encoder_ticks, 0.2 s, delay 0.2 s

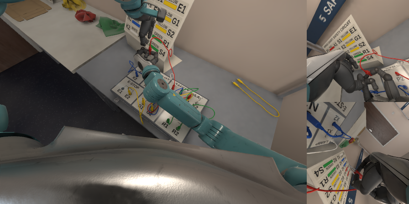R joints 34 -1 -60 107 -40 -55 -36, 523 78 1053, 97 -25 -1, 25 97 0, 1, tips 18 34 106, 18 57 108, 7 44 63. L joints 114 31 -97 109 69 -77 70, 516 90 1093, 0 7 -100, -99 17 1, 11, tips 17 -29 107, 18 -66 108, 6 -43 74. Torso joints 319. Base. Camera 125 9 1354, 44 6 -90, 14 -99 0
2435,2041,1362,3262,1592,1425,1640,1,18,34,106,18,57,108,7,44,63,3347,2404,941,3287,2837,1172,2847,11,17,-29,107,18,-66,108,6,-43,74,319,0,0,2048

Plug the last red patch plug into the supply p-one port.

2434,2041,1362,3260,1590,1427,1642,0,19,40,103,19,51,105,7,44,63,3347,2358,917,3264,2834,1129,2941,11,17,-29,107,17,-65,108,6,-44,73,321,0,0,2048
